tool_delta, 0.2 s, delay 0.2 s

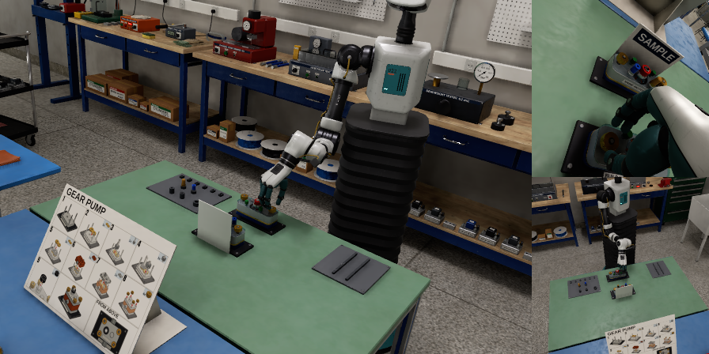R 100 810 1515, 0 100 0, -78 0 -63, 30, tips 15 24 124, 24 69 125, 6 70 125, -10 40 65, -21 39 59. Base. Camera 905, 4 43 90, 100 -9 0

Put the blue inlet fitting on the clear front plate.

R500500500500500500528t500469500i494532500m499474463r500500500l500500501 B500500500
